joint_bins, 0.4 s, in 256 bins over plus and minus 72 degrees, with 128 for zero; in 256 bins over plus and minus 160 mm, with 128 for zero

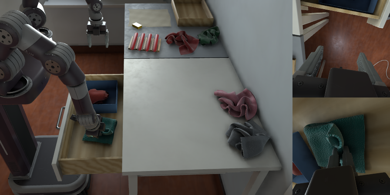R joints 13 29 84 61 77 27 -77, 346 -154 33, 9 43 -90, -17 -88 -44, 11. L joints 21 16 24 122 1 19 -112, 329 289 235, -2 -1 -100, -100 2 2, 80. Torso joints 675. Base. Camera 507 -994 1015, 5 74 -67, 100 -5 2

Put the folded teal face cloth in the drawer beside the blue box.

129 129 128 128 128 128 127 17 128 128 128 128 128 128 128 216 128 128 128 128
